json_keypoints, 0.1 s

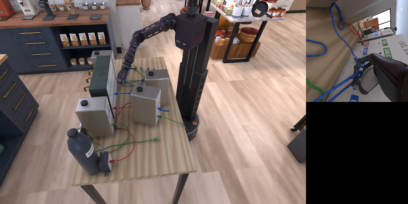R 583 -215 970, 36 -35 -87, 69 72 0, 0, tips 14 30 90, 18 38 90, 6 37 55, -9 35 49, -18 34 44. Base. Camera 1084 770 1830, -46 -53 -71, -75 66 0
{"arm": {"points": [539.6, -173.8, 1073.7, 576.2, -222.6, 969.8, 590.1, -208.2, 969.9], "thumb": [14.1, 30.3, 89.6], "index": [18.2, 38.0, 89.9], "middle": [5.8, 37.3, 55.2], "ring": [-8.6, 35.5, 48.9], "little": [-18.5, 34.4, 44.3]}, "base": [0.0, 0.0, 0.000]}

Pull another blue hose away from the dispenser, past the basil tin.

{"arm": {"points": [541.2, -164.0, 1119.5, 570.5, -219.3, 1016.6, 586.9, -206.9, 1016.7], "thumb": [15.1, 33.8, 88.7], "index": [16.7, 36.0, 88.4], "middle": [5.8, 37.4, 55.6], "ring": [-8.7, 35.5, 49.1], "little": [-18.2, 33.9, 44.7]}, "base": [0.0, -0.2, 0.000]}
